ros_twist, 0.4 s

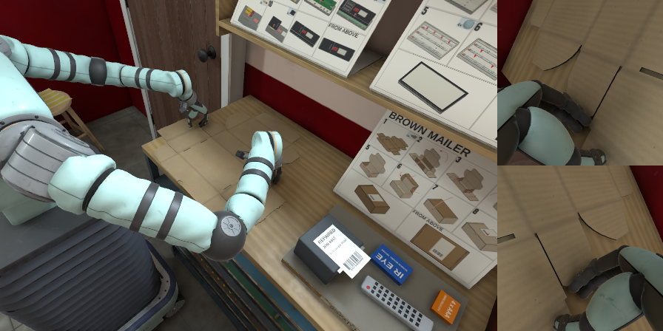R 526 -343 867, -20 -18 -96, 95 22 -24, 28, tips 13 18 105, 18 57 105, 3 60 106. L 527 47 867, -19 18 -96, -95 23 23, 28, tips 13 -18 104, 19 -58 105, 4 -60 105. Base. Camera 47 -661 1536, 52 45 -72, 71 -70 7

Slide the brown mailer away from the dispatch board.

right_twist: {linear: {x: -0.120, y: 0.164, z: 0.000}, angular: {x: 0.00, y: 0.00, z: 0.00}}
right_gripper: {position: 0.031}
right_thumb: {thumb_x: 0.000, thumb_y: 0.000, thumb_z: 0.000}
right_index: {index_x: -0.001, index_y: 0.006, index_z: 0.000}
right_middle: {middle_x: 0.000, middle_y: 0.000, middle_z: 0.000}
left_twist: {linear: {x: -0.118, y: 0.165, z: 0.001}, angular: {x: 0.00, y: 0.00, z: 0.00}}
left_gripper: {position: 0.030}
left_thumb: {thumb_x: 0.000, thumb_y: 0.000, thumb_z: 0.000}
left_index: {index_x: -0.002, index_y: -0.003, index_z: 0.001}
left_middle: {middle_x: 0.000, middle_y: 0.000, middle_z: 0.000}
cmd_vel: {linear: {x: 0.000, y: 0.000}, angular: {z: 0.000}}
